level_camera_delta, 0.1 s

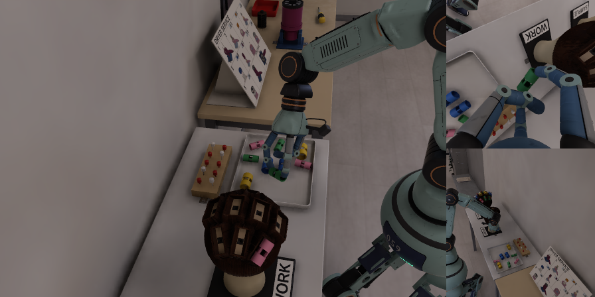R 117 709 732, -16 86 -48, -89 -33 -31, 51, tips 0 29 103, 31 18 147, -31 18 147. Base. Camera 867, -4 65 75, 100 5 0

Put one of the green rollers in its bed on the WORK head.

R486473480489512492485t500500500i495499499m505500499
